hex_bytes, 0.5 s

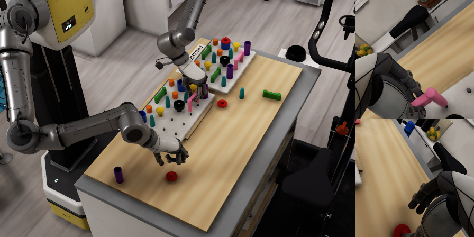R -85 1277 1015, -1 100 0, 99 1 13, 42, tips 14 22 134, 26 79 135, 7 80 135, -11 43 72. L 7 1256 1310, 0 100 0, -85 0 53, 9, tips 16 -34 134, 26 -60 135, 7 -60 136, -11 -47 60. Base. Camera 2190, -3 72 69, 100 5 0

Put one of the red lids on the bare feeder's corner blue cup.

76080692D80080080098A8008008008008008008008008008008008008067F97FF800800800FFF7FF7F77F4800800800800800800800800800800800800
